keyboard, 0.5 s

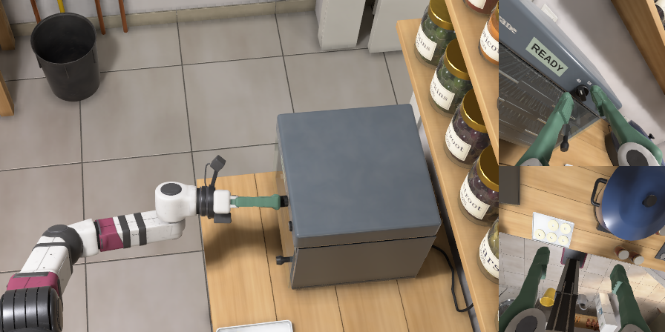R 154 1370 351, 0 100 0, 13 0 -99, 100. L 80 1532 807, 100 2 1, 3 -87 -49, 30. Camera 1788, 2 86 50, 100 -2 0

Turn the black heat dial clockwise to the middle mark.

L> d9 q2
